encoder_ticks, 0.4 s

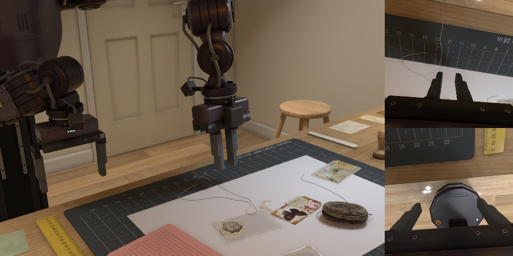R joints 8 -6 -43 106 2 -115 41, 372 47 773, 0 0 -100, 0 -100 0, 110. L joints 102 49 -119 90 -65 2 -45, 544 302 801, 13 1 -99, -7 100 1, 24. Torso joints 640. Camera 1131 -170 1135, -78 53 -33, 56 83 -3
2135,1983,1563,3251,2073,737,2514,110,3213,2611,694,3075,1304,2075,1532,24,640

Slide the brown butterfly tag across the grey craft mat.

2136,1982,1563,3252,2073,735,2514,110,3169,2496,694,2834,1366,2114,1470,24,639
